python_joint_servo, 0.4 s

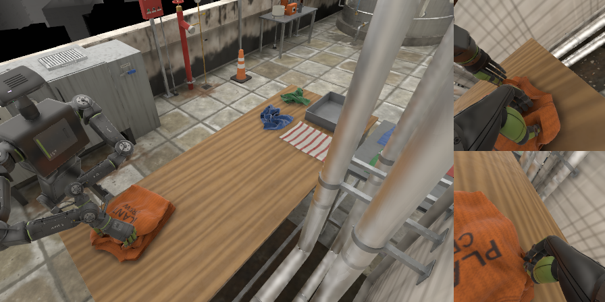R joints 68 42 -84 94 50 -56 43, 556 -162 85, -5 -3 -100, 95 30 -5, 0, tips 18 48 121, 23 60 126, 4 53 124, -13 51 122, -28 52 109. L joints 57 -7 -90 91 21 -87 80, 383 -182 65, 0 -1 -100, -96 29 0, 38, tips 15 -21 124, 21 -74 126, 4 -73 125, -12 -72 122, -28 -72 110. Torso joints 461. Base. Camera 1216 -457 1113, -33 65 -68, 91 42 -4
right.servo_j([1.194, 0.732, -1.461, 1.633, 0.878, -0.981, 0.744])
right.gripper.move(0.000)
right.move_thumb(0.018, 0.048, 0.121)
right.move_index(0.023, 0.060, 0.126)
right.move_middle(0.004, 0.053, 0.124)
right.move_ring(-0.013, 0.051, 0.122)
right.move_little(-0.028, 0.052, 0.109)
left.servo_j([1.003, -0.126, -1.576, 1.582, 0.370, -1.511, 1.394])
left.gripper.move(0.038)
left.move_thumb(0.015, -0.021, 0.124)
left.move_index(0.021, -0.074, 0.126)
left.move_middle(0.004, -0.073, 0.125)
left.move_ring(-0.012, -0.072, 0.122)
left.move_little(-0.028, -0.072, 0.110)
torso.move(0.461)
base.move(0.000, 0.000, 0.000)

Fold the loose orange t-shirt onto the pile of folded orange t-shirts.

right.move_thumb(0.019, 0.068, 0.110)
right.move_index(0.020, 0.040, 0.118)
right.move_middle(0.005, 0.048, 0.122)
right.move_ring(-0.013, 0.051, 0.121)
left.servo_j([1.005, -0.126, -1.573, 1.586, 0.372, -1.515, 1.393])
left.gripper.move(0.041)
left.move_thumb(0.015, -0.019, 0.124)
left.move_index(0.021, -0.075, 0.125)
left.move_middle(0.004, -0.075, 0.125)
left.move_ring(-0.013, -0.075, 0.121)
left.move_little(-0.027, -0.076, 0.109)
